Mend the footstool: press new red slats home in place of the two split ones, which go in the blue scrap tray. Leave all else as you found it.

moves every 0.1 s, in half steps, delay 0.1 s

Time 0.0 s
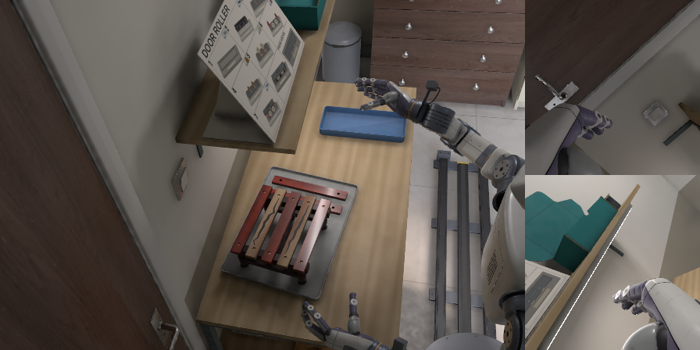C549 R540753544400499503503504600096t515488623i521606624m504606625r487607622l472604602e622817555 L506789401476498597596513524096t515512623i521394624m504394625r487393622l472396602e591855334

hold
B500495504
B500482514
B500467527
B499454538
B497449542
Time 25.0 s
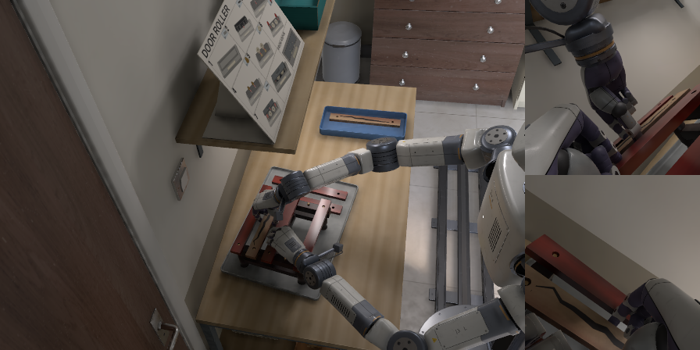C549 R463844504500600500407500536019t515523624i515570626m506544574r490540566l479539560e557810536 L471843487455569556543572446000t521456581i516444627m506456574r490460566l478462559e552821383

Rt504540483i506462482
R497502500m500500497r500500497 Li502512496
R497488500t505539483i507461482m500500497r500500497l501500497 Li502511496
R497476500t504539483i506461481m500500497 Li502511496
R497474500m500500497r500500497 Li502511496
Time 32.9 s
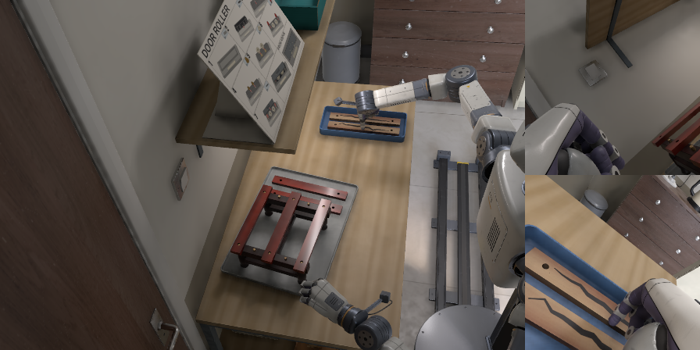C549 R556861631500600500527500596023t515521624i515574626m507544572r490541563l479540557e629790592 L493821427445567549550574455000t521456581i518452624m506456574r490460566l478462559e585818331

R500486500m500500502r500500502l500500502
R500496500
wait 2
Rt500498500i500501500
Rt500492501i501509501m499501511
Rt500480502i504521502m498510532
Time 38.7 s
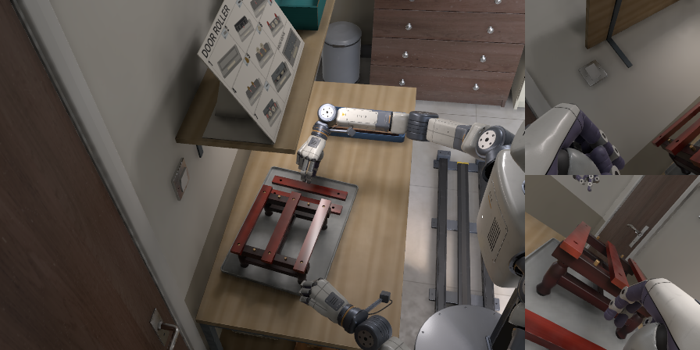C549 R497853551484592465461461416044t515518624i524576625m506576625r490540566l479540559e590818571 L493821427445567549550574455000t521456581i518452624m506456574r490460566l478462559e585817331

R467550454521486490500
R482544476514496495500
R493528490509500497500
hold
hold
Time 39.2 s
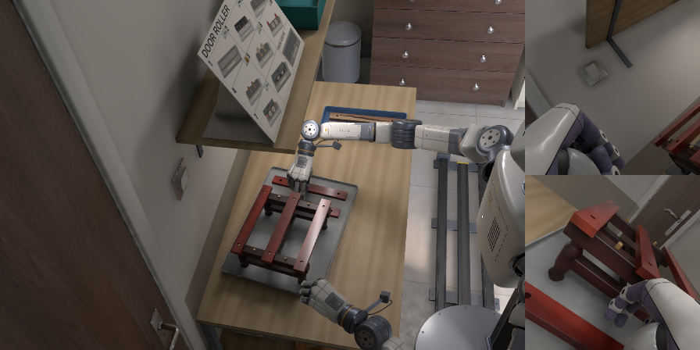C549 R493863544491597476465474410044t515518624i524576625m506576625r490540566l479540559e581818565 L493821427445567549550574455000t521456581i518452624m506456574r490460566l478462559e585817331

hold
R500500500
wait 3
R500500503
R503500511
R505498523500498500500
R508498537
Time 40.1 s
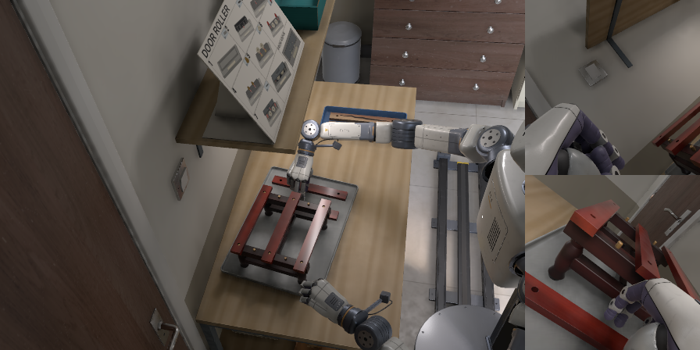C549 R493863546491597476465474410044t515518624i524576625m506576625r490540566l479540559e581818565 L493821427445567549550574455000t521456581i518452624m506456574r490460566l478462559e585817331

R509498544500496500500
R508498540
R505498528
R504500516
hold
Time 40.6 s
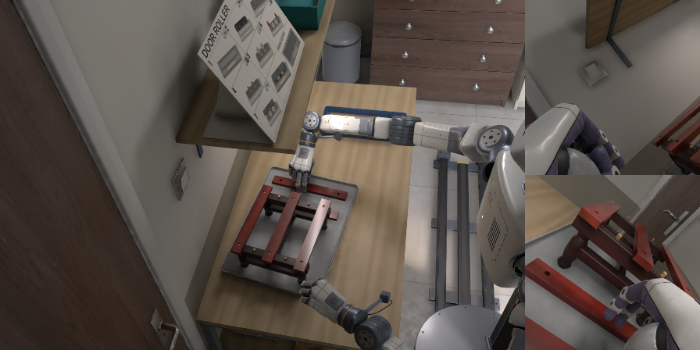C549 R495862555491596475466474410044t515518624i524576625m506576625r490540566l479540559e580815566 L493821427445567549550574455000t521456581i518452624m506456574r490460566l478462559e585817331

hold
hold
Rt505502501i500504500m500501501
Rt528515499i501520499m500511502r500499505l500500501
Rt549537487i502542491m500540500r498509534l500500517
Rt549557469i502555479m499561488r494551554l492521541
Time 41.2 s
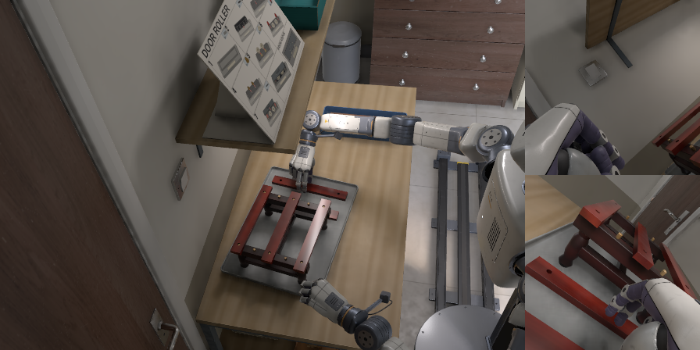C549 R495862556491597476466474409048t542530624i525596624m506590628r490539575l479539563e580815566 L493821427445567549550574455000t521456581i518452624m506456574r490460566l478462559e585817331

Rt523566456i502546474m498561477r492596532l481564537
Rt495554460i501525481m498539477r494596498l480580511
Rt486532476i500510490l485560489
Rt490512491i500501499m500504496l496520489
Rt496498505i501494506m500480514r501495504l499504496
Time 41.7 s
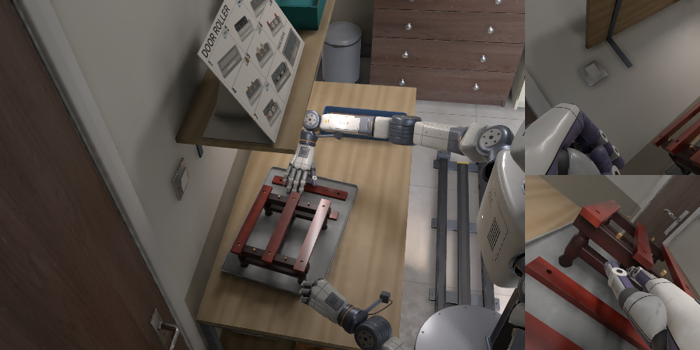C549 R495862556491597476466474409030t560602575i526642599m504652604r482643600l458617591e580815566 L493821427445567549550574455000t521456581i518452624m506456574r490460566l478462559e585817331

Rt492488514i502480516m500424520r503446522l503479512
Rt484482517i502475518m501393484r506402498l513438505
Rt476481513i502481513m501413448r507407457l519422474
Rt481490505i501490506r500446442l515443456
Rt490494502i500493504r500488458l508481457
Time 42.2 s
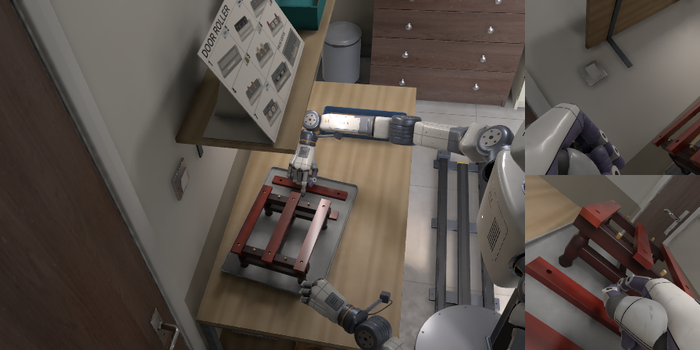C549 R495862556491597476466474409000t536582594i529616618m505539575r489537576l475537574e580815566 L493821427445567549550574455000t521456581i518452624m506456574r490460566l478462559e585817331

Rt497497501i500494503m500499493r502500487l503500481
Rt500497502m500501494r501501494l501501493
R494510497t500498501i500498501
R485526490t500499500
R478540483t500499499
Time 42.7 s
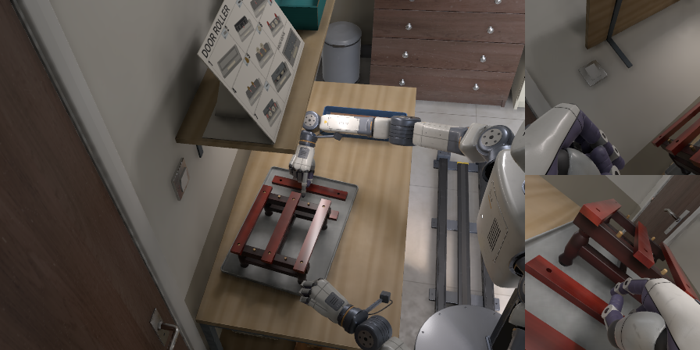C549 R494865555491596475466474410000t533578595i529610622m505540564r490538559l478537555e578815564 L493820427445567549550574455000t521456581i518452624m506456574r490460566l478462559e585817331

R475546477t499500499r500500499
R478538474
R484524471
R489514474501500501500
R495514483
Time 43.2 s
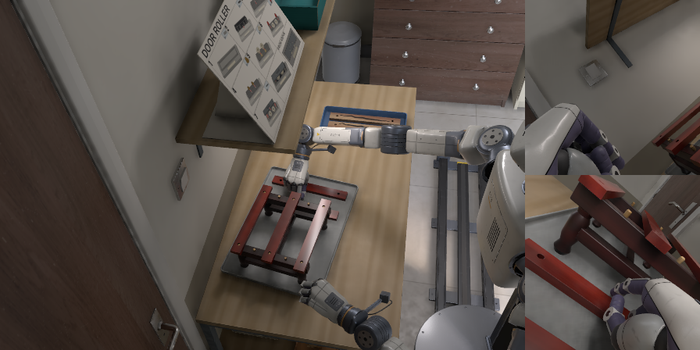C549 R488873548491597476467474409000t532578594i529610622m505540564r490538559l478537555e571816556 L493821427445567549550574455000t521456581i518452624m506456574r490460566l478462559e585817331

R497514491
R499512499
R501504507504500499500
R507498519509500497500
R509494524510500496500
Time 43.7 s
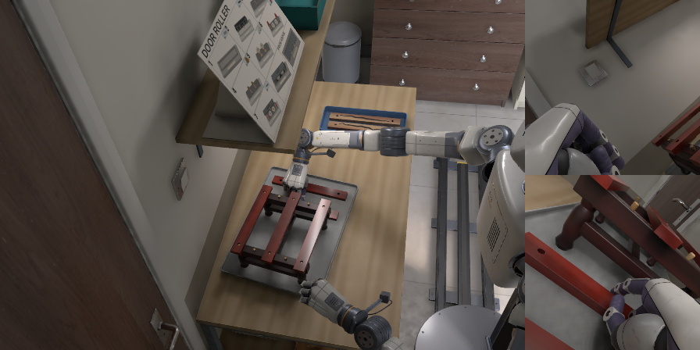C549 R489875549492597479466477409000t532578594i529611621m505540564r490538559l478537555e571816556 L493821427445567549550574456000t521456581i518452624m506456574r490460566l478462559e585817331

R511494528510500496500
R509492527510500496500
R508494523509500497500
R504490513507500499500
R503482503503500500500
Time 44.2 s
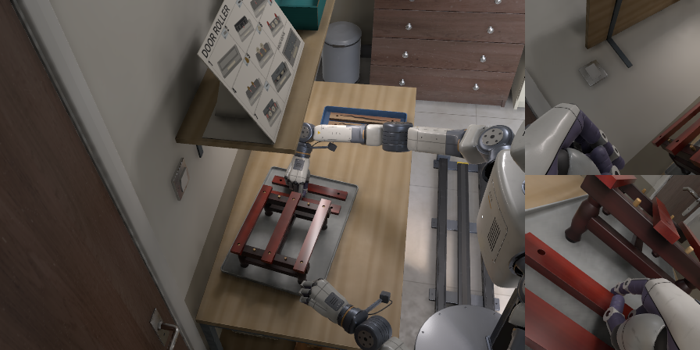C549 R491873555495599487466486407000t532578594i529611621m505540564r490538559l478537555e573814560 L493821427445567549550574455000t521456581i518452624m506456574r490460566l478462559e585817331

R504468496496500501500i500499500
R511458497487500504500
R517456503486500505500
R518460505486498505500
R511470503489498503500
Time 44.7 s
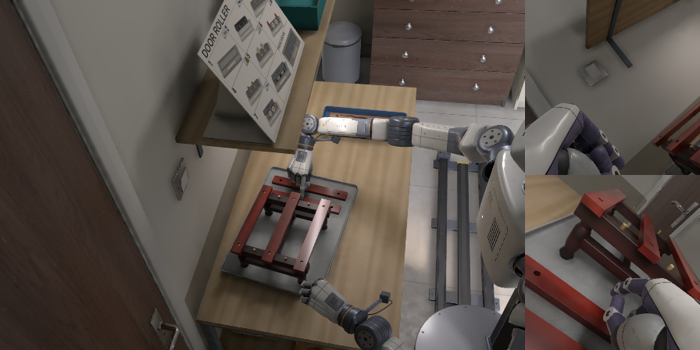C549 R494863555491597478467477409000t532578594i529610621m505540564r490538559l478537555e579814566 L493821427445567549550574455000t521456581i518452624m506456574r490460566l478462559e585817331

hold
hold
hold
hold
Rt500498502
Rt499485515i498499501m500498511
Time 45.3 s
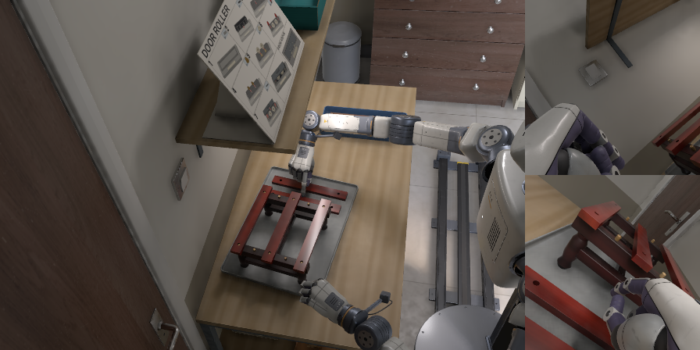C549 R495861555491597476467474409000t532578594i529610621m505540564r490538559l478537555e580814566 L493821427445567549550574455000t521456581i518452624m506456574r490460566l478462559e585817331

Rt494456530i497498502m500510540r500500501l500501501
Rt490432529i496498502m500541557r500501505l500501503
Rt487426515i496496502m501565548l501501502
Rt488451502m501557523r500501504l501501504
Rt491472496i499498501r500502504
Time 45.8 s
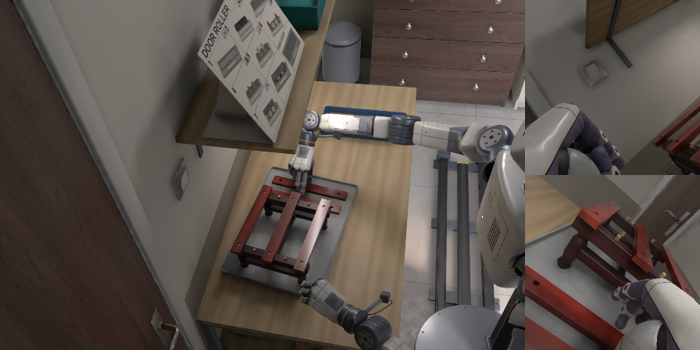C549 R495861555491597476467474409086t520499626i524606624m506595626r490538563l479538557e580814566 L493821427445567549550574455000t521456581i518452624m506456574r490460566l478462559e585817331

Rm500511499r500501501l500500501
Rt498494498r500501501l500501501
Rm500502500r500501501
Rt500499500
hold
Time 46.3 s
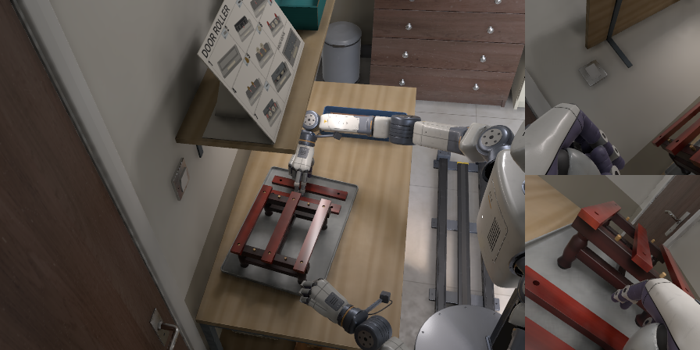C549 R495861555491597476467474409096t515488623i524606624m506606625r491540566l479539560e580814566 L493821427445567549550574455000t521456581i518452624m506456574r490460566l478462559e585817331

hold
R500500497t500511502i500495501m500494500
R499500496t500512501i500488501m500488500
R499502493t500512501i500487501
R496502490t500511500i500489500m500488500
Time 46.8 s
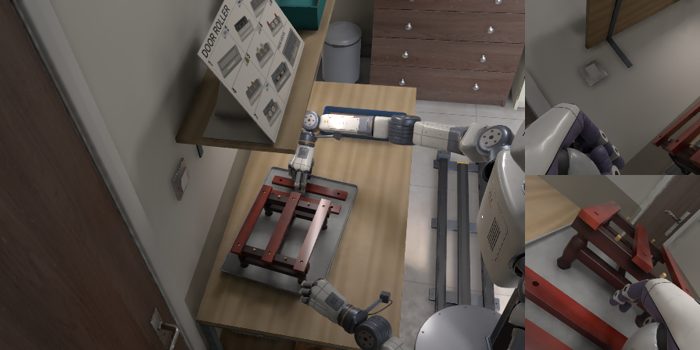C549 R494861554491597476467474409081t515499625i524595626m506596625r491540566l479539560e580814566 L493821427445567549550574455000t521456581i518452624m506456574r490460566l478462559e585817331

R496502490t500511500i500489500m500488500
R496500490t500512500i500489500m500488500
R496502490t500511500i500489500m500488500
R497502489t500501500i500500499m500499500
R496502490t500505499i500498499m500497499r500500498l500500498
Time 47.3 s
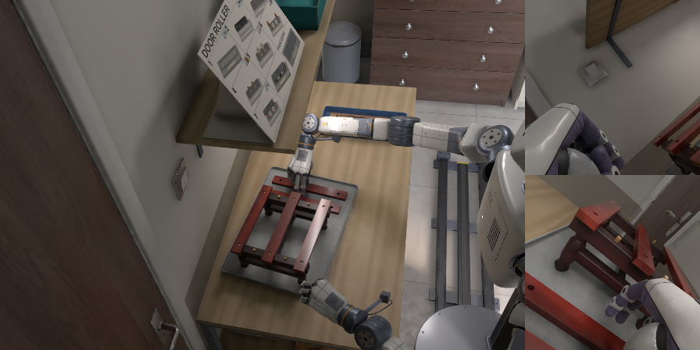C549 R493862551491597476467474409051t515514625i524580625m506580626r491540566l479539560e579815565 L493821427445567549550574455000t521456581i518452624m506456574r490460566l478462559e585817331

R496500490t500502500i500496500m500496500r499500500l501500500
R496500490t500504500i500495501m500495500
R496502490t500501500i500499500m500499500r500500501l500500501
R496502490t500507499i500497499m500498499r500500499l500500499
R496502490t500502500i500498500m500498500r501500500l500499500
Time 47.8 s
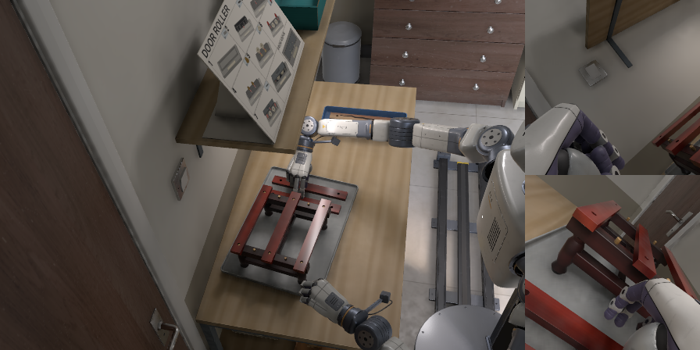C549 R492862548491597476467474409045t515517624i524577625m506577625r490540566l479539560e579816564 L493821427445567549550574455000t521456581i518452624m506456574r490460566l478462559e585817331

R497502489t500505500i500496500m500496500r500500498l500500498
R497502489t500497501i500500501m500500501r500500501l500500501
R496502490i500501500
R496502490t500497500
R497506491507502499500
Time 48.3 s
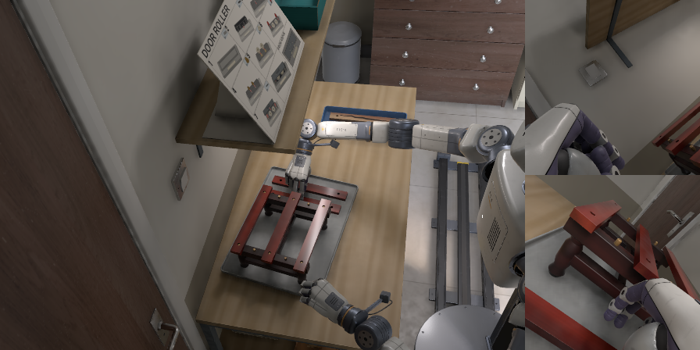C549 R491863545491597476467474409044t515518625i524576625m506576626r490540566l478539560e578816563 L493821427445567549550574455000t521456581i518452624m506456574r490460566l478462559e585817331

R497512491517502495500
R499516493524502491500e496500496
R497518494528502489500
R499524496526502492500
R499524499517500495500
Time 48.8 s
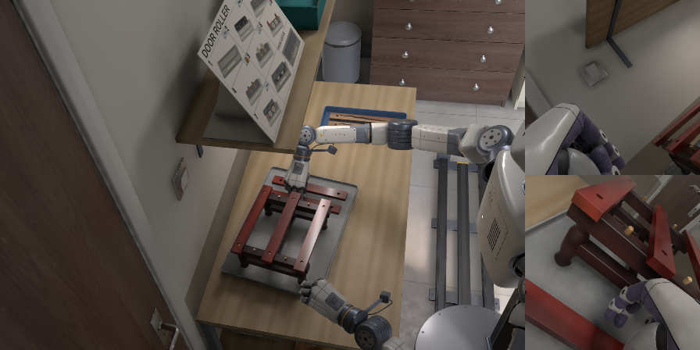C549 R491867544498600496464496407044t515517624i524576625m506576626r490540566l478539560e577816563 L493821427445567549550574456000t521456581i518452624m506456574r490460566l478462559e585817331

R500522500509500497500
R500514500
R501508499
hold
hold
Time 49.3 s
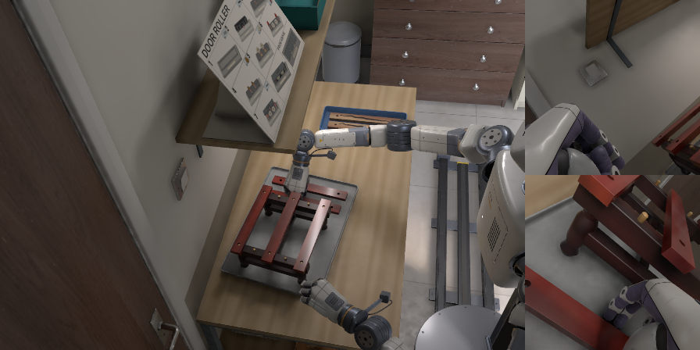C549 R491871544499600500464500407044t515517624i524576625m506576626r490540566l478539560e577816562 L493821427445567549550574455000t521456581i518452624m506456574r490460566l478462559e585817331

Rt500506500i500495500m500494500
hold
Ri500495500m500494500
Rt500504500i500495500m500494500
Rt500504500i500495500m500494499
Rt500499500i500495500m500499499
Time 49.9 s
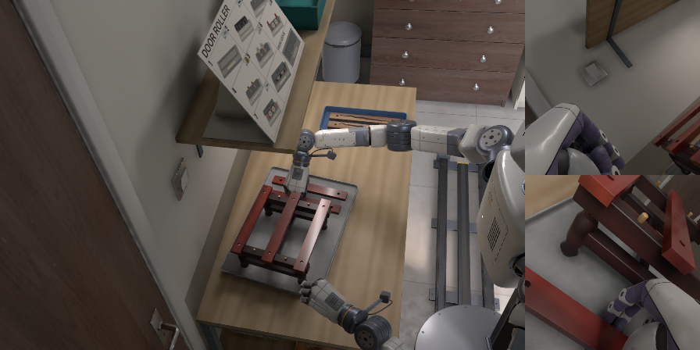C549 R491871544499600500464500407032t515523625i524570625m506569626r490540566l478539560e577816562 L493821427445567549550574455000t521456581i518452624m506456574r490460566l478462559e585817331

Rt500503499i500499500m500498499
Rt500508498i500499499m500496498r500500498l500500498
Rt501511498i499498499m500495499r500500497l501500497
hold
Rr500500497l501501497
Ri500496499r500500497
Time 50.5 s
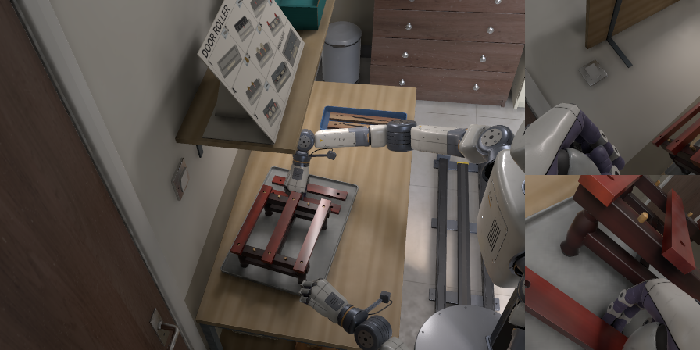C549 R491871544499600500464500407030t515524624i523569625m506569626r490540564l479539557e577816562 L493821427445567549550574455000t521456581i518452624m506456574r490460566l478462559e585817331

Rl501500498
Rt500509498r500500497l500500498
Re498490507
Rr500500497l500500498e497478514
R499500501e494470514
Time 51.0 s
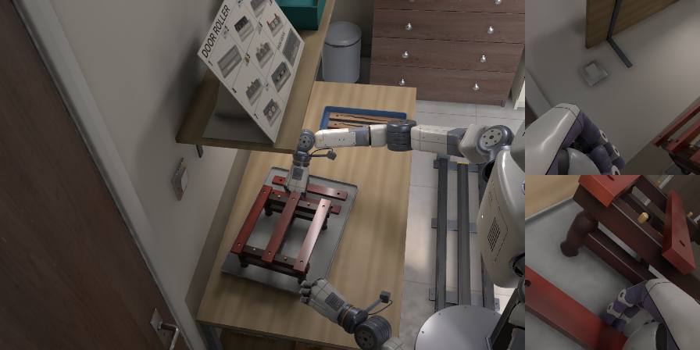C549 R491871544499600500464500407030t516524624i524569625m506568626r490540560l479540554e577814563 L493821427445567549550574455000t521456581i518452624m506456574r490460566l478462559e585817331

Rr500501498l500501498e497468514
Re493470513
Re494470511
Rr499501499l500501499e494470508
Re493470507
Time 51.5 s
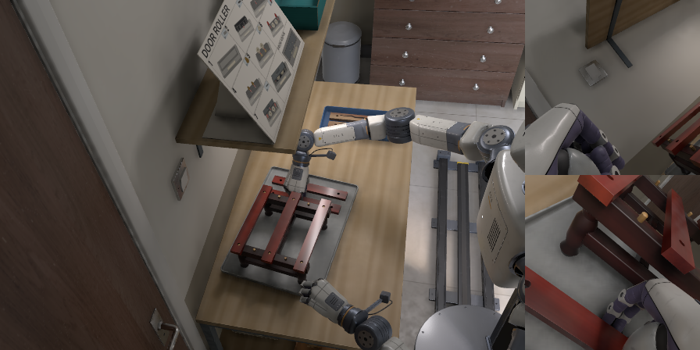C549 R491871544499600500464500407030t515524624i524569625m506568626r491541557l478541552e575806566 L493821427445567549550574455000t521456581i518452624m506456574r490460566l478462559e585817331

Re491472505
Rr500501499e490474504
R500498500e493472504
R501484504497500500500e501476507
R503464509491500503500
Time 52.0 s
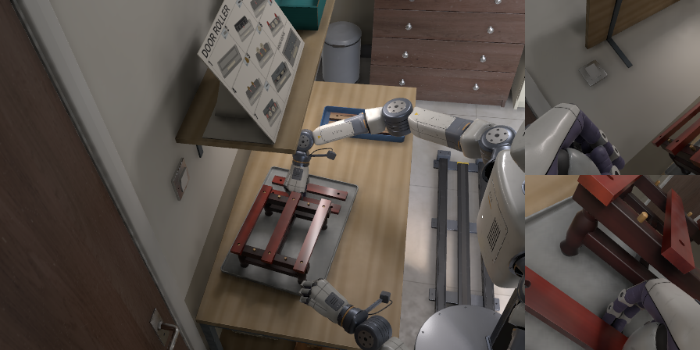C549 R491871544499600500464500407030t515524624i524569625m506568626r490542556l478542551e574799568 L493821427445567549550574455000t521456581i518452624m506456574r490460566l478462559e585817331

R505440511477500508500
R505424514462500515500
R507426516450500517500
R505434514446500519500
R503436511442502520500
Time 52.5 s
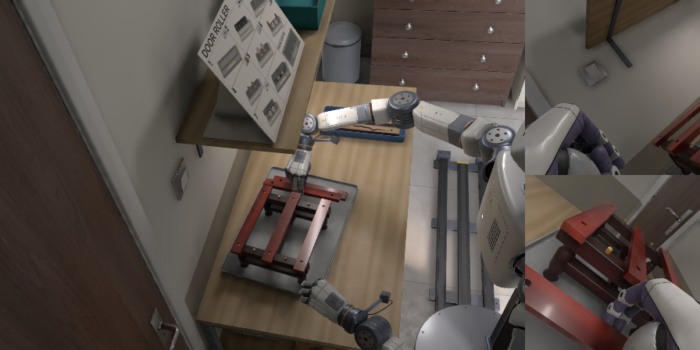C549 R492853547488594470466467412030t515524624i524569625m506569626r490542556l478542551e581800573 L493820427445567549550574455000t521456581i518452624m506456574r490460566l478462559e585817331

R501438507443504522500
R499438496449514522500
R493438484457526519500
R484448469471542514500
R477462453486552508500
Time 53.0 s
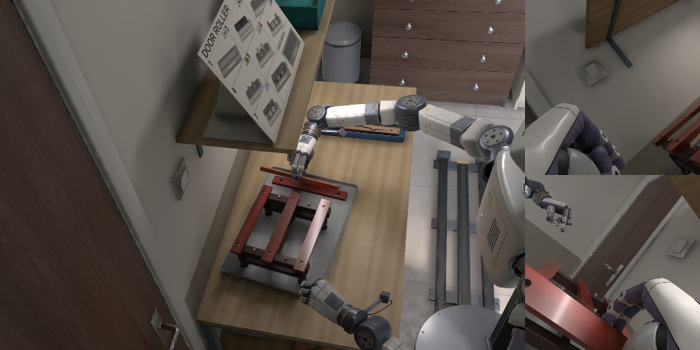C549 R490836544464568436467427440030t515524624i524569625m506568626r490542556l478542551e592806579 L493821427445567549550574455000t521456581i518452624m506456574r490460566l478462559e585817331

R473476443493558504500
R471488439499562501500
R470498437503562494500
R470500440506560489500
R468496444509558480500e465478492
